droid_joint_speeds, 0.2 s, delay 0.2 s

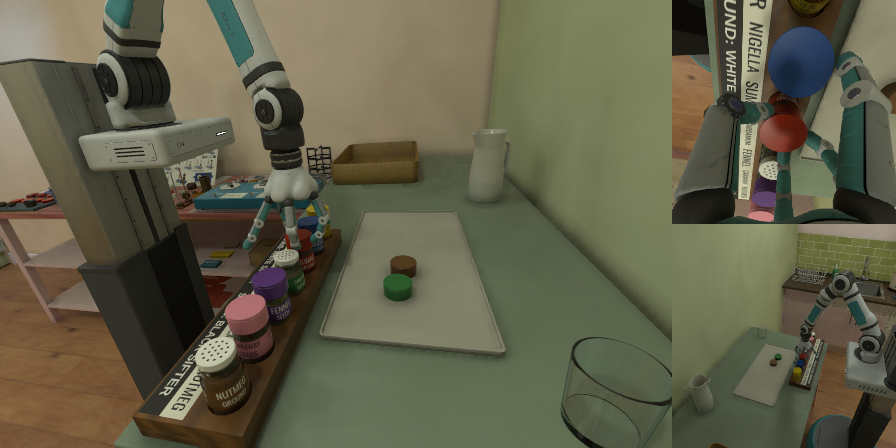R joints 19 32 126 0 21 25, 445 -135 116, 0 0 -100, 71 -71 0, 51, tips 0 -33 145, 89 -29 145, 19 28 145, -20 28 146, -100 -33 140. Torso joints 871. Base. Camera 646 -690 390, -19 90 -40, 98 17 -9

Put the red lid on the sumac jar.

[0.01, -0.03, 0.01, 0.00, 0.02, -0.01, 0.65, 0.000, -0.006, 0.001, 0.000, 0.000, 0.000, 0.005, 0.005, 0.001, 0.000, 0.000, 0.000, 0.000, 0.000, 0.000, 0.000, 0.000, 0.000, 0.00]
